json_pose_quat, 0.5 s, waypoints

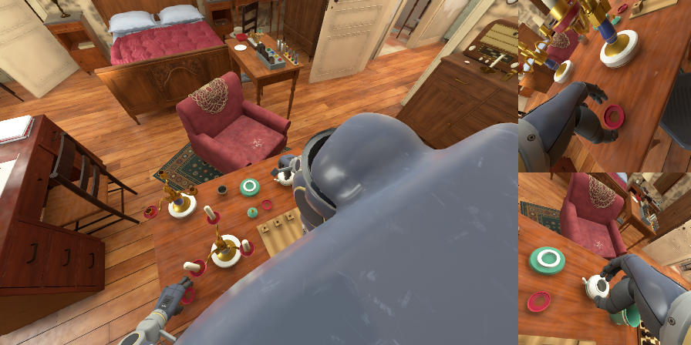R 300 -431 203, 0 0 -100, 86 -51 0, 38, tips 15 20 124, 24 74 125, 6 73 125, -10 40 66, -21 39 59. L 255 187 39, 0 0 -100, -57 82 0, 64, tips 15 -7 125, 24 -87 125, 6 -87 125, -10 -40 66, -22 -39 59. Base. Head -45 57. Camera 81 -50 871, 38 -38 -84, -71 -71 0
{"right": {"position": [0.300, -0.431, 0.203], "rotation": [0.001, -0.868, -0.497, 0.000], "gripper": 0.038, "thumb": [0.015, 0.020, 0.124], "index": [0.024, 0.074, 0.125], "middle": [0.006, 0.073, 0.125], "ring": [-0.010, 0.040, 0.066], "little": [-0.021, 0.039, 0.059]}, "left": {"position": [0.255, 0.187, 0.039], "rotation": [0.001, -0.299, 0.954, -0.001], "gripper": 0.064, "thumb": [0.015, -0.007, 0.125], "index": [0.024, -0.087, 0.125], "middle": [0.006, -0.087, 0.125], "ring": [-0.010, -0.040, 0.066], "little": [-0.022, -0.039, 0.059]}, "base": [0.000, 0.000, 0.000], "head": [-0.785, 1.001]}

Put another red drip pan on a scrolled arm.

{"right": {"gripper": 0.039, "index": [0.023, 0.074, 0.125], "middle": [0.006, 0.074, 0.125], "little": [-0.021, 0.039, 0.060]}, "left": {"position": [0.255, 0.186, 0.025], "rotation": [0.000, -0.295, 0.955, 0.000], "gripper": 0.072, "thumb": [0.015, -0.003, 0.125], "index": [0.024, -0.091, 0.125], "middle": [0.006, -0.090, 0.125], "little": [-0.021, -0.039, 0.060]}}
